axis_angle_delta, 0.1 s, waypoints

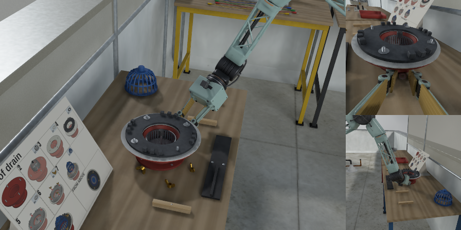R 945 49 27, 44 70 -56, 85 -53 0, 34. Base. Camera 713 1269 931, 17 -82 -55, -97 -23 5

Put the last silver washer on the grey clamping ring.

position: 0.0 0.1 -0.4; rotation: 0.54 -0.63 0.56 0.8; gripper: 2.1
base: 0.0 0.0 0.0
